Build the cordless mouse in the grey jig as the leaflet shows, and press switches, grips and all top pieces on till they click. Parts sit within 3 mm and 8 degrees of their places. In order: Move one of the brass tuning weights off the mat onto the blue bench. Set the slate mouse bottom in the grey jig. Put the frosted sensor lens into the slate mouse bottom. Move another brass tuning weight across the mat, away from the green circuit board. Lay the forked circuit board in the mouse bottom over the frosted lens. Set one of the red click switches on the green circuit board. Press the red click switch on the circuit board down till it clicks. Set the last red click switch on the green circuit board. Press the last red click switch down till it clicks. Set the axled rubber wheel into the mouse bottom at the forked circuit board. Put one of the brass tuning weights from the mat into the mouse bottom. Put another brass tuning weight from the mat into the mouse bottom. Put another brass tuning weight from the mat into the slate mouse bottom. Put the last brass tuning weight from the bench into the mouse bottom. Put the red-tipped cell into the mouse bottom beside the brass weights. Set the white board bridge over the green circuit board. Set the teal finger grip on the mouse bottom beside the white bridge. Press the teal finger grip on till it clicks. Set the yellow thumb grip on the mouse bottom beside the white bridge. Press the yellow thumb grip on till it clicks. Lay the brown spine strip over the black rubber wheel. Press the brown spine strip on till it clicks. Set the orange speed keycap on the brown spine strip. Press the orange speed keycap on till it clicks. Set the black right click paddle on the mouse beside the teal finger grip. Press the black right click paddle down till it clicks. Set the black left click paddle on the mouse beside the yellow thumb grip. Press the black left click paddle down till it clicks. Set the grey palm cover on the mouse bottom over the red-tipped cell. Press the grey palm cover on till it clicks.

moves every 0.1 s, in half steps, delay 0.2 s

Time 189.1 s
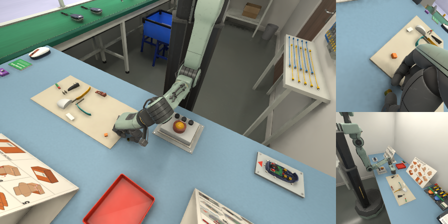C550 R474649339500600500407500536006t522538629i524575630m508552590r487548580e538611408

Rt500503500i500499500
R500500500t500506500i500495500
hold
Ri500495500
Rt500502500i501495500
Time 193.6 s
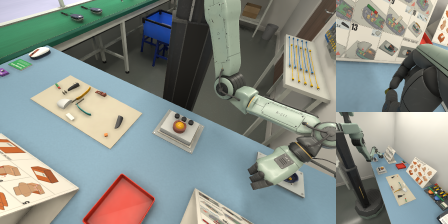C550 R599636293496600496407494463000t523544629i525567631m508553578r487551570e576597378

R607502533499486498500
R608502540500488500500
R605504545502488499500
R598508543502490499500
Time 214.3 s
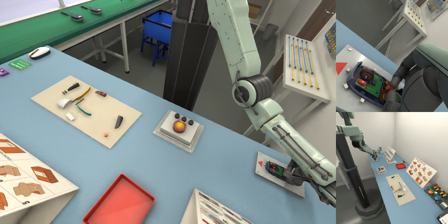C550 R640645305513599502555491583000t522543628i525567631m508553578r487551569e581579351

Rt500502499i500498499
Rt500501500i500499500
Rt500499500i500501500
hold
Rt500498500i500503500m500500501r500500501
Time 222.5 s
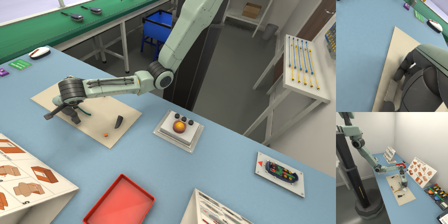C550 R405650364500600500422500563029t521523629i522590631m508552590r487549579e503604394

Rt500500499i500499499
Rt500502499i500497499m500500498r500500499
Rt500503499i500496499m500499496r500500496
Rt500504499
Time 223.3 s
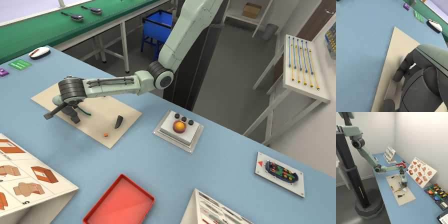C550 R405649364500600500423500563024t522526629i522586631m508552585r487549575e503604394

R500462500
R500474500m500501497r500501498
hold
Rm500501498r500501498
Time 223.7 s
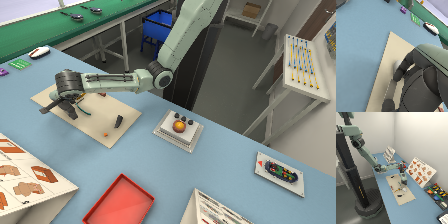C550 R405642364500600500422500563024t522526629i522586631m508552580r487550571e502604394

hold
R502496499
R509478490500496500500
R520460475500492500500
R541450450500488500500
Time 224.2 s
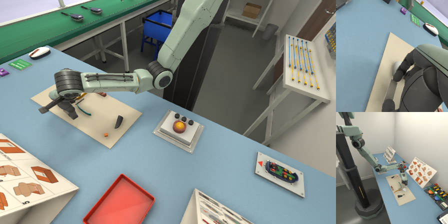C550 R405642364500600500423500563024t522526629i522586631m508553578r487551569e502603394

R560450429500482500500
R573460418500478500500
R581468415500476500500
R584476418499476498500
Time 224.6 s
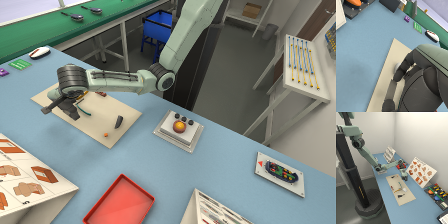C550 R414632353499600500417500555024t522526629i522586631m508553578r487551569e505604390

R587480421499476498500
R591482424499476498500
R594484427498476501500
R597488430499476498500
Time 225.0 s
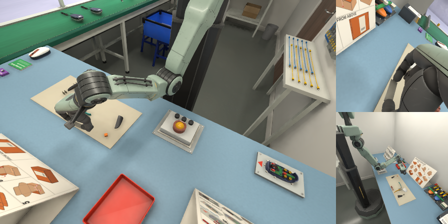C550 R432626335499600500408499539024t522526629i522586631m508553578r487551569e513606386

R601490433499476498500
R602492437499478498500
R603492440499478498500
R605492444497476499500
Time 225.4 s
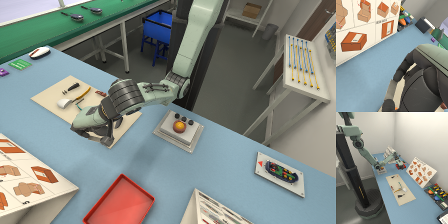C550 R454622320498600499402499522024t522526629i522586631m508553578r487551569e523607383

R606494448497476499500
R610496451499476498500
R611496455499476498500
R613498458499478498500
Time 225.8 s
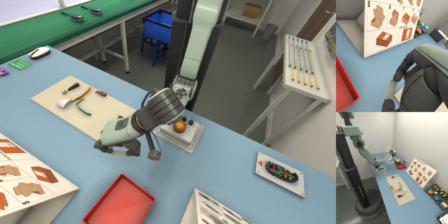C550 R477621308498600498400498505024t522526629i522586631m508553578r487551569e531608382

R614498462499478498500
R615498466499476498500
R615500470499476498500
R617502476499476498500
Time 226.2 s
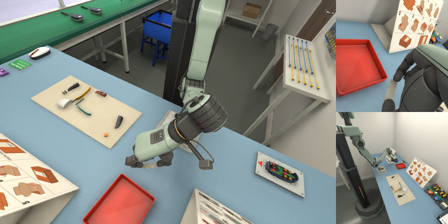C550 R502620299499600498401498487024t522526629i522586631m508553578r487551569e540608381

R618502478499476498500
R618502482499476498500
R617502487499476498500
R619504490499476498500
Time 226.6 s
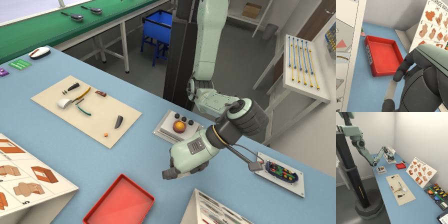C550 R528620293499600497405498469024t522526629i522586631m508553578r487551569e549609381

R620504494499478498500
R620506499499478496500
R619508503499476496500
R617508508499476498500
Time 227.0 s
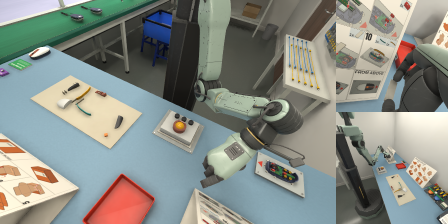C550 R554621291499600497412498453024t522526629i522586631m508553578r487551569e557608381

R616508513499476498500
R616512517499476498500
R617514519499476498500
R616516523499474498500
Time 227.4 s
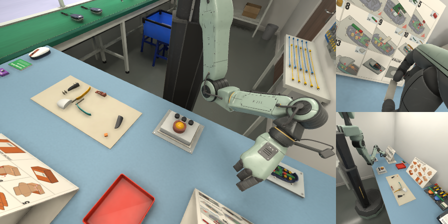C550 R581622293501600496422498438024t522526629i522586631m508553578r487551569e566607384

R614518529499474498500
R611522532499476498500
R608528535501476497500
R603542537500476496500
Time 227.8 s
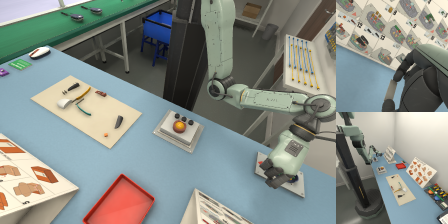C550 R607626298501600496435497424024t522526629i522586631m508553578r487551569e573607387

R589552536499478496500
R557554525499486498500
R524550512
R505530502
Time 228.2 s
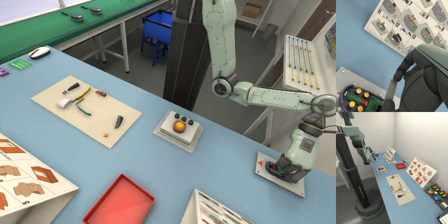C550 R629635306503600496449497414024t522526629i522586631m508553578r487551569e579606392

R499510498
hold
R498500501
R498500501
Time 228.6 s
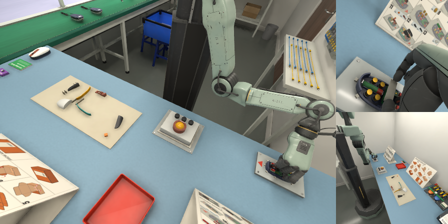C550 R633641308503600496451498413024t522526629i522586631m508553578r487551569e579607393

R498506501
R498510501
R500510500
R500508500
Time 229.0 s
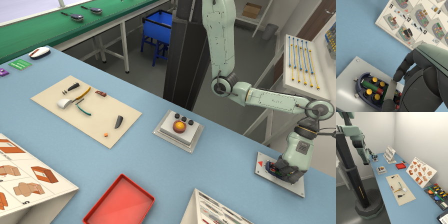C550 R632642308503600496451498413024t522526629i522586631m508553578r487551569e578607393

R500506500
R500504500
R500504500
R500504500
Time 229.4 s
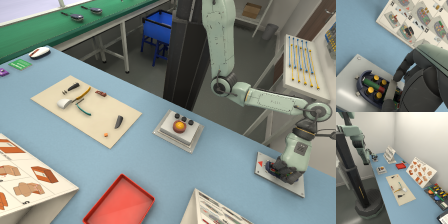C550 R632644308503600496451498413024t522526629i522586631m508553578r487551569e578607394

R498504501
R498504501
hold
hold
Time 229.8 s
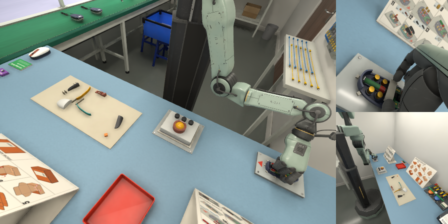C550 R632645308503600496451498413024t522526629i522586631m508553578r487551569e578608394

hold
hold
hold
Ri500496499
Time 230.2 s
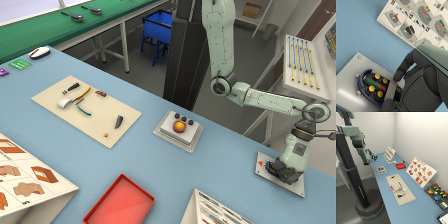C550 R632645308503600496451498413024t522526629i522586631m508553578r487551569e578608394

Rt500501500i500498500
Rt500499500i500501500
hold
Rt500499500
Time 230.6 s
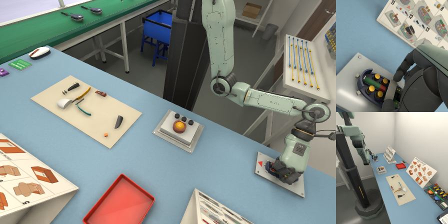C550 R632645308503600496451498413024t522526629i522586631m508553578r487551569e578608394

Rt500497500i500504500m500499504r500499503
Rm500500507r500499506
Rm500499508r500499507
Rm500500507r500499506
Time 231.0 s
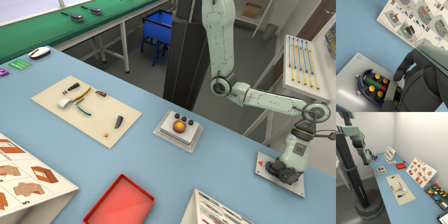C550 R632645308503600496451498413028t522523629i522589631m508552580r487550571e578608394

R500496500r500499505
R500492500m500501503
R500480500
R500466500m500500501
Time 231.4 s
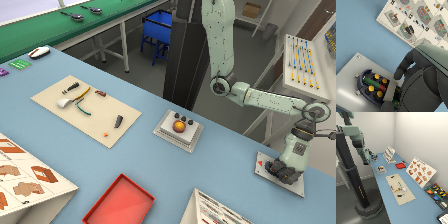C550 R632645308503600496451498413030t522522629i522590631m508552588r487548579e578608394

R500472500
hold
R502498499
hold
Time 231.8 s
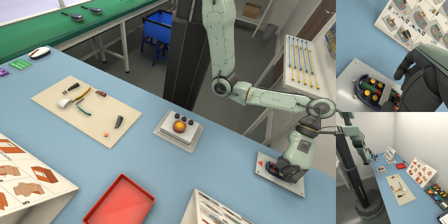C550 R632639308503600496451498413030t522522629i522590631m508553589r487548579e579607393

hold
hold
R486480501t500503500i500497500
R466460500t500506500i500494500
R434454502502502499500t500509500i500491500
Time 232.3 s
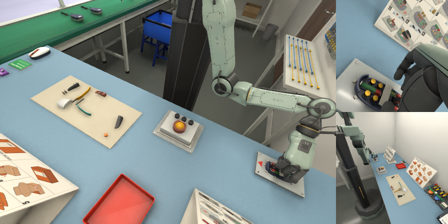C550 R632639308503600496451498413030t522522629i522590631m508552589r487548579e579607393

R406456502504504500500t500510500i501490500
R390464504504504500500t500509500i501489500
R384472506505506502500t500507500i501495500
R386478510505506502500t500505500i501496500
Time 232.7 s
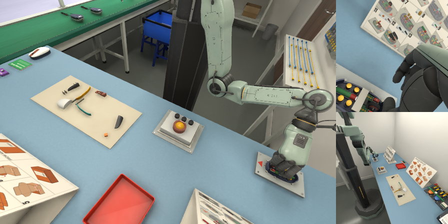C550 R622631308504600496450499413019t522529629i523583631m508552589r487548580e573609394

R386482510503504501500t500494499i500498499
R382486511503504501500t500496498i500494498m500500497r500500497
R383488513503506501500t500499500i500499500m499500500r500500501
R384490517503506503500m500500501r500500501
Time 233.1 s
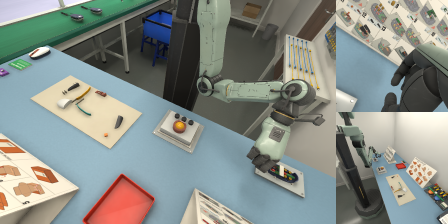C550 R594625310504600499447502415007t522537629i524574631m508552589r487548580e562613398

R385492519503504503500t500504501
R385492519503504501500t500500499i500499500
R386494521503506501500t500502499i500497499m500500498r500500498
R385496523503506501500t500502500i499500500m499500500r499500500
